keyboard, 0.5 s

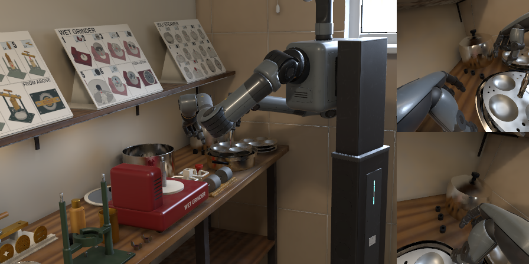R 124 543 2388, -32 94 -14, -19 8 98, 29, tips 17 14 124, 26 76 125, 6 44 74, -13 40 66. L -17 542 2233, 32 94 9, 35 -3 -93, 42, tips 17 -3 123, 27 -89 125, 6 -35 77, -13 -40 67. Base. Camera 1473, -1 22 97, 100 4 0

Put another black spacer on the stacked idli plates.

R> a62 f68 w35 k1 q6 thumb 0 -4 0 index 1 6 0 middle 0 0 3 ring 0 0 3 L> x1
